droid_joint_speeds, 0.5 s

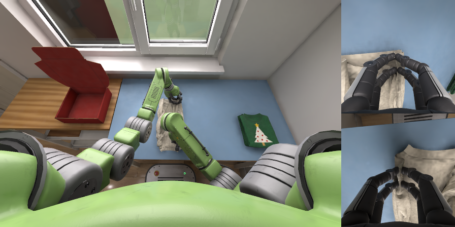R joints -41 -38 59 85 108 151 65, 303 -60 29, 0 -21 -98, 0 98 -21, 0, tips 19 -3 147, 18 11 147, -18 12 146, -18 -4 147. L joints -17 26 15 59 164 113 -108, 577 -49 29, 0 -38 -93, 0 -93 38, 0, tips 19 -1 144, 18 -12 148, -18 -9 147, -18 5 147. Torso joints 676. Base. Head 0 62. Camera 97 0 743, 47 0 -88, 0 -100 0

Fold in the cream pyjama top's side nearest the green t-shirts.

[-0.04, 0.03, 0.02, -0.04, -0.02, 0.03, 0.01, 0.85, -0.001, -0.094, 0.042, 0.000, 0.104, 0.060, 0.000, 0.098, 0.058, 0.000, -0.110, 0.064, 0.03, -0.02, 0.02, 0.02, -0.01, 0.03, -0.04, 0.85, 0.000, 0.091, 0.041, 0.000, -0.106, 0.062, 0.000, -0.108, 0.065, 0.000, 0.114, 0.066, 0.000, 0.000, 0.000, 0.000, 0.00, 0.00]
